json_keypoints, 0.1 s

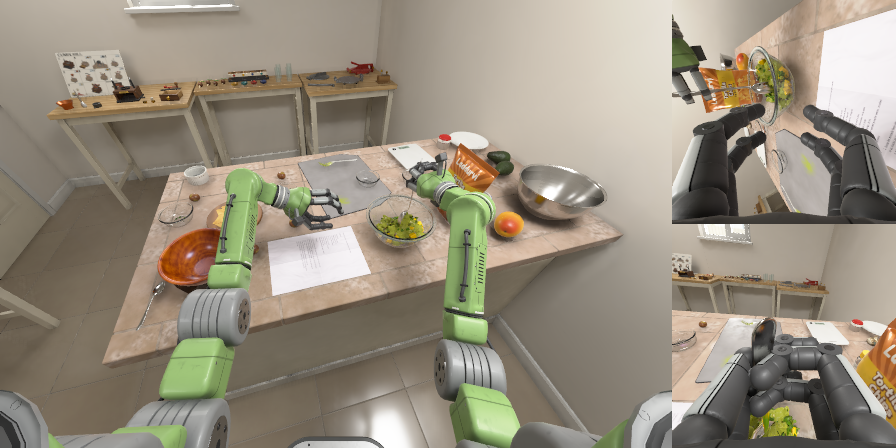R 755 -234 240, 96 21 -19, 24 -97 11, 0, tips 20 23 118, 18 -12 84, -18 -20 92, -18 11 118. L 659 10 149, 18 -83 -53, -11 52 -85, 42, tips 19 29 147, 18 -29 147, -18 -29 147, -18 29 147. Base. Head 0 45. Camera 117 0 650, 71 0 -71, 0 -100 0
{"right": {"points": [639.8, -259.1, 262.8, 752.3, -223.9, 238.5, 757.1, -243.2, 240.7], "thumb": [20.1, 23.3, 117.7], "index": [18.4, -12.1, 84.1], "middle": [-18.4, -19.9, 91.5], "ring": [-18.4, 10.5, 118.0]}, "left": {"points": [638.1, 109.7, 212.7, 655.8, 26.3, 122.7, 662.7, -5.8, 175.2], "thumb": [18.6, 28.7, 146.6], "index": [18.4, -29.2, 146.6], "middle": [-18.4, -29.2, 146.9], "ring": [-18.4, 28.8, 146.7]}, "base": [0.0, 0.0, 0.000], "head": [0.000, 0.780]}

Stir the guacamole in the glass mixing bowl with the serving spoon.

{"right": {"points": [643.9, -244.6, 304.3, 753.8, -202.1, 279.6, 759.8, -221.1, 281.4], "thumb": [19.7, 32.3, 106.2], "index": [18.4, -18.2, 83.5], "middle": [-18.4, -21.2, 96.8], "ring": [-18.4, 20.7, 104.8]}, "left": {"points": [637.7, 109.3, 212.9, 655.5, 25.9, 123.1, 662.3, -6.1, 175.2], "thumb": [18.6, 28.0, 146.6], "index": [18.4, -29.3, 146.6], "middle": [-18.4, -29.3, 146.9], "ring": [-18.4, 28.3, 146.7]}, "base": [-0.1, -0.2, 0.000]}
